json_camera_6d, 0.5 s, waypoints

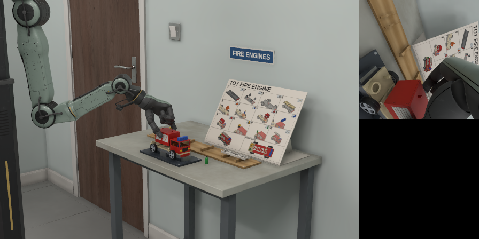R -51 51 2090, 40 88 -26, 76 -16 62, 31, tips 19 22 148, 19 91 150, 8 54 76, -13 52 68. Base. Camera 648, 0 -97 -24
{"arm": {"position": [-0.051, 0.051, 2.090], "rotation": [-0.507, 0.450, 0.735, 0.765, -0.158, 0.624], "gripper": 0.031, "thumb": [0.019, 0.022, 0.148], "index": [0.019, 0.091, 0.150], "middle": [0.008, 0.054, 0.076], "ring": [-0.013, 0.052, 0.068]}, "base": [0.000, 0.000, 0.000]}

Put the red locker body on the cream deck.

{"arm": {"position": [-0.050, 0.059, 2.093], "rotation": [-0.498, 0.457, 0.737, 0.765, -0.170, 0.622], "gripper": 0.016, "thumb": [0.021, 0.042, 0.144], "index": [0.022, 0.070, 0.146], "middle": [0.008, 0.053, 0.076], "ring": [-0.013, 0.052, 0.068]}, "base": [0.000, 0.000, 0.000]}
